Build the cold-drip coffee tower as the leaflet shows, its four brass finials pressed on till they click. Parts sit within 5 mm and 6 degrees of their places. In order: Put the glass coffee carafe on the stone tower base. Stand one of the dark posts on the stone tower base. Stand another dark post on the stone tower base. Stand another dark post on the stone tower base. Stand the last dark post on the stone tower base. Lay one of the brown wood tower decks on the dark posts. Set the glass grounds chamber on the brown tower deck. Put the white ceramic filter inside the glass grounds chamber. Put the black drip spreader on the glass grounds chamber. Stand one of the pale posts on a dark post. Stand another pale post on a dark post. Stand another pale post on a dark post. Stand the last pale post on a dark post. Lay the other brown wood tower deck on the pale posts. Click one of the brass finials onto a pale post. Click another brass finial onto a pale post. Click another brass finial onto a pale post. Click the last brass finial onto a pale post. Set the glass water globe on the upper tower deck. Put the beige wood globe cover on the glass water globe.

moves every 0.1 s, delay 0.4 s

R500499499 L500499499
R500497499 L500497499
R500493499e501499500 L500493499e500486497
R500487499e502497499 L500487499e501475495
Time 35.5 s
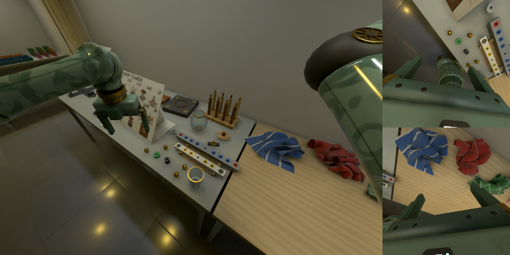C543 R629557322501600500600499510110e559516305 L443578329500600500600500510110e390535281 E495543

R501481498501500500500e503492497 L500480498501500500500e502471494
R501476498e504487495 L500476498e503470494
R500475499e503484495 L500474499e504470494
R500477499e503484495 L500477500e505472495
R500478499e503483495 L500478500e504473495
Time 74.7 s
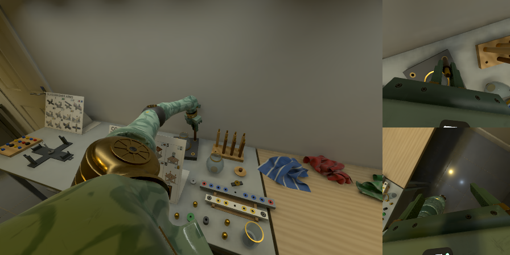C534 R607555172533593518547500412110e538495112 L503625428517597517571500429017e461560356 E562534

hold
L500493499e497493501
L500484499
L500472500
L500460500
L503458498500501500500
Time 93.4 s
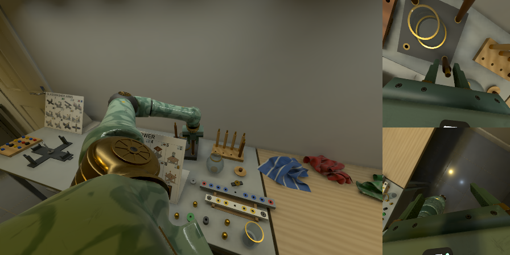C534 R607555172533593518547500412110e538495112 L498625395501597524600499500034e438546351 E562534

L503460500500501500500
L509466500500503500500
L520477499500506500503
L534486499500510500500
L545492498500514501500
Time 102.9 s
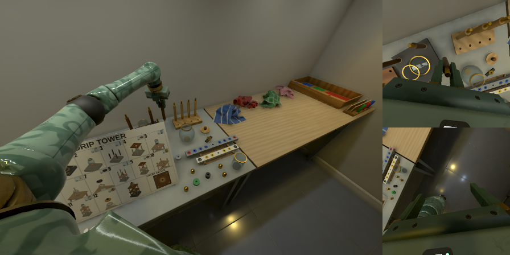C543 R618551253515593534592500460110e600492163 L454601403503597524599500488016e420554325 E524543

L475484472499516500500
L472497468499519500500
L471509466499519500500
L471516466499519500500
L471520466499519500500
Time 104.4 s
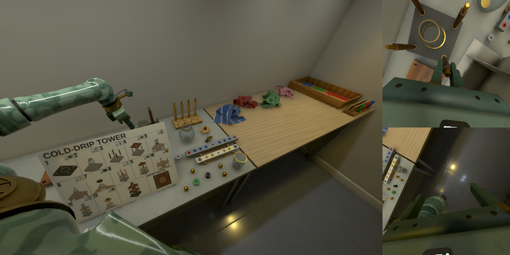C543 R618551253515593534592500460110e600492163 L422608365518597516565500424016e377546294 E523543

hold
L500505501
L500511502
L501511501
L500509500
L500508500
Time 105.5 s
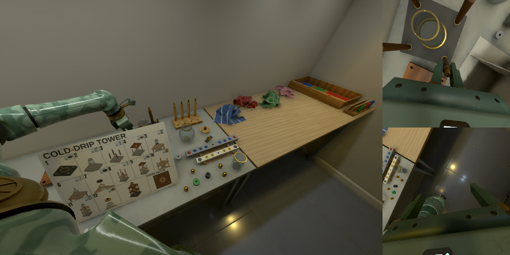C543 R618551253515593534592500460110e600492163 L421618366518597515564500423016e378550295 E523543

hold
Le500495501
hold
L500500500e500492502
Le500491502
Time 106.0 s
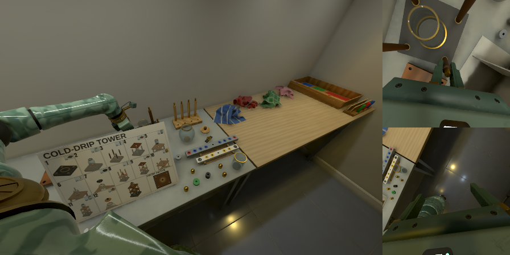C543 R618551253515593534592500460110e600492163 L421621366518597516564500423016e379551296 E524543

hold
Le500493501
hold
Le501492503
hold
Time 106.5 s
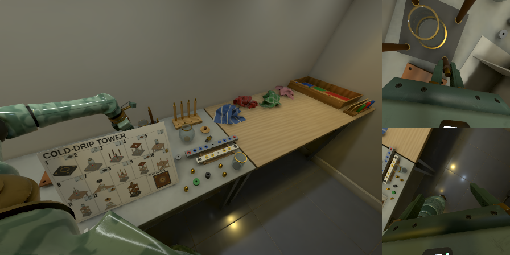C543 R617551253515593534592500460110e600492163 L421621366518597516564500424016e379547296 E524543

L500499500e501493503
Le501491503
L499499500
Le501492503
Le502489504
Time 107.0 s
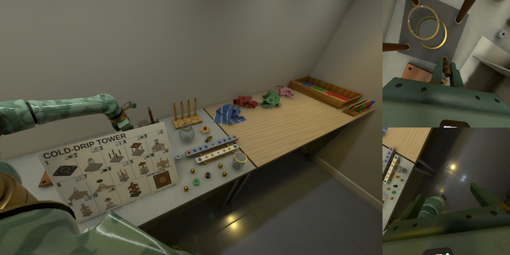C543 R618551253515593534592500460110e600492163 L421622366518597516564500423016e379544297 E523543

Le503489505
hold
Le501495502
hold
hold
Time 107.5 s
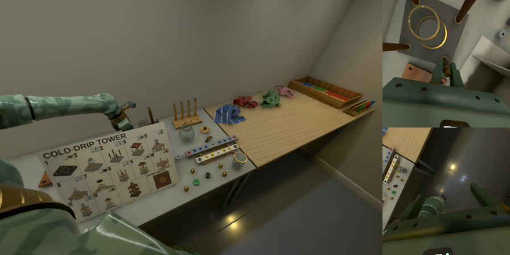C543 R618551253515593534592500460110e600492163 L422621366519597516564500423016e380540299 E524543

hold
L499500500500500500517
hold
hold
hold
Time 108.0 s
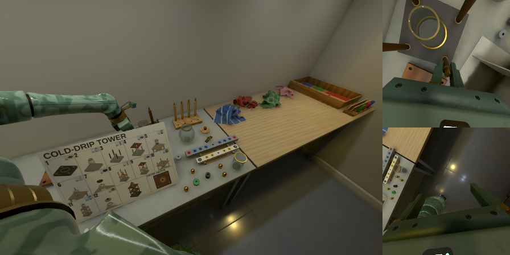C543 R618551253515593534592500460110e600492163 L422622366519597515564500423016e381537300 E524543

L500497499
L500488500
L500477500500500501500
L501467500e494503490
L500462500e493504490
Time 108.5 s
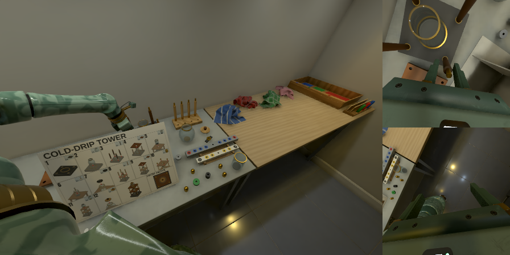C543 R618551253515593534592500460110e600492163 L421622366519597515564500423033e381537300 E524543

L499469499500496500500e495502491
L499478497500492500540e496500493
L497486494499487500540
L496491492499484500538
L496494490499482500500
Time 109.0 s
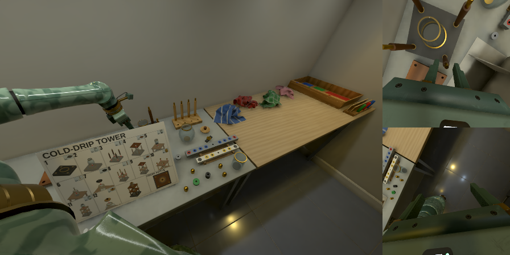C543 R617551253515593534592500460110e600492163 L421608366518597516564500424033e378538295 E523543

L496496491500481500500
L496498491500481500500
L496500490499481500500
L496500490499481499500
L496500490499481499500
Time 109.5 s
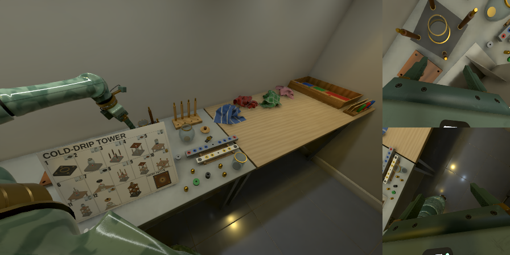C543 R618551253515593534592500460110e600492163 L420601362514597519581500442086e375539291 E523543

L496500490500481500500
L496499491500481500500
L495499492499481499500
L495500492499481499500
L494500493499481500500
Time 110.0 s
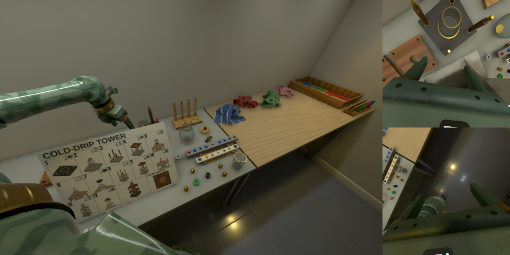C543 R618551253515593534592500460110e600492163 L418600357507597522597498475086e372542286 E523543

L493500494499481500500
L492499495500481500500
L492499496500481500500
L491500497499481499500
L490500498499481499500
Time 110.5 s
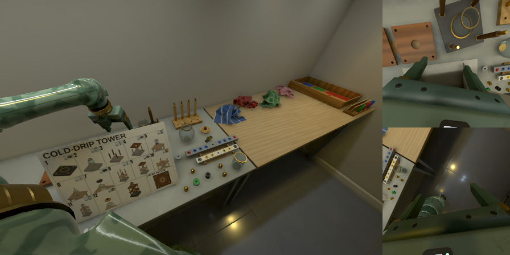C543 R618551253515593534592500460110e600492163 L415600353500597522599498511086e371543284 E524543

L490500499499481500500
L489500500499481500500
L488499501500481500500
L488499502500481500500
L487499503500481500500
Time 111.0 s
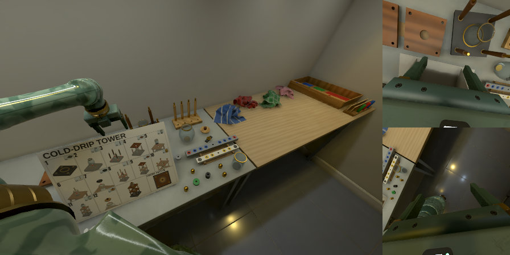C543 R618551253515593534592500460110e600492163 L410600351493598520589497546086e371543282 E523543

L486500504499481500500
L486500505499481500500
L485499507500481500500
L485499508500482500500
L484500508500482500500
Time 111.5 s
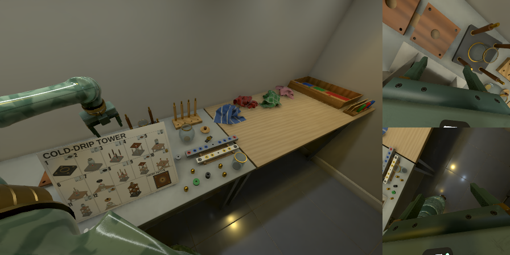C543 R618551253515593534592500460110e600492163 L404600352487598516567497574086e371542283 E524543

L483500509500481500500
L483500510500481500500
L483501510500481499500
L482502510500481499500
L482504510500481500500
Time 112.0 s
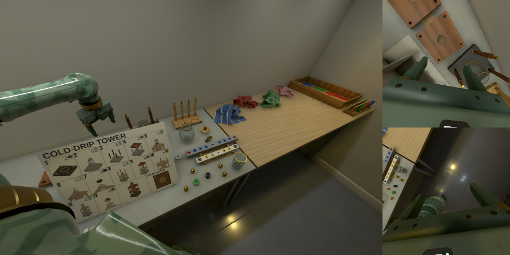C543 R618551253515593534592500460110e600492163 L395600355483598509537498593086e372541286 E524543

L483506511499481500500
L483510511499481500500e508495514
L483514510500482500500e508495515
L483521510500482500500
L485529509500483500500
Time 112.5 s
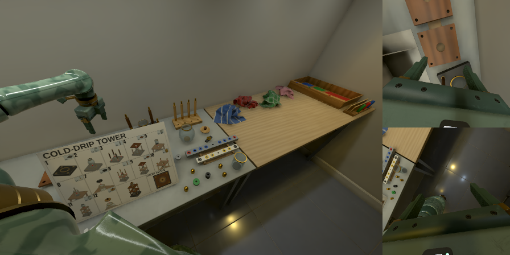C543 R618551253515593534592500460110e600492163 L386601361482598502501498600086e375540291 E524543

L489538507500487500500
L492542505501491500500
L495535502
L499523500
L500511499500500500500
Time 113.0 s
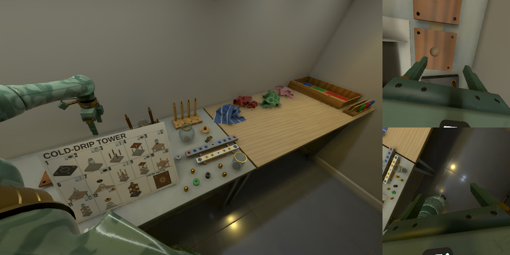C543 R618551253515593534592500460110e600492163 L377611366484598494466500594086e381539300 E524543

hold
hold
L500501500
L501508499
L502517499
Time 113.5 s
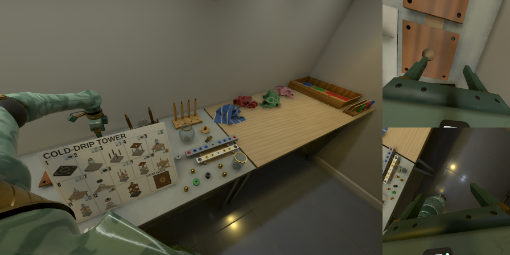C543 R618551253515593534592500460110e600492163 L374627368484598493458500591086e386543306 E524543

L502527498
L502534498
L502531498
L502525499
L501517499
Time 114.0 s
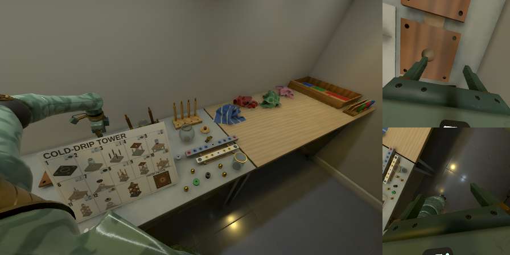C543 R618551253515593534592500460110e600492163 L375631367484598493458500591086e387545307 E524543

L500510500
L500504500
hold
hold
hold
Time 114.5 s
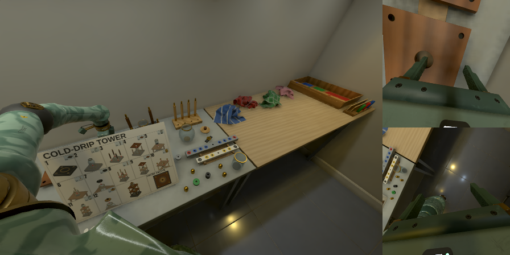C543 R618551253515593534592500460110e600492163 L376646367484598493459500591086e393552310 E524543

L499500500500500500460
L499500500500500500460
L500500500500500500460
L500500500500500500490
L500500500500500500490
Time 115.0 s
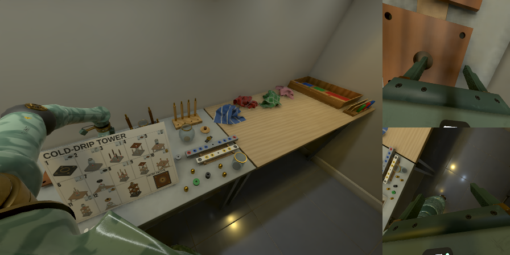C543 R618551253515593534592500460110e600492163 L376647367484598493459500591081e393553311 E524543

L500500500500500500490
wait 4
L500489500
L501477500500501500500
L503462501500503500500
L506451502500505500500
L510447505499510500500
L515450509499514500500
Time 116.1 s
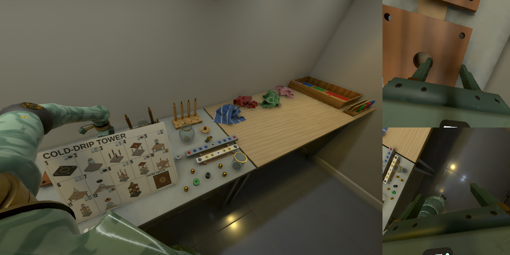C543 R618551253515593534592500460110e600492163 L376644367484598493459499591066e393552310 E523543

L518457511499517500500
L520464511500519500500
L521471512500519500500
L521477512499519500500
L521481511499519499500
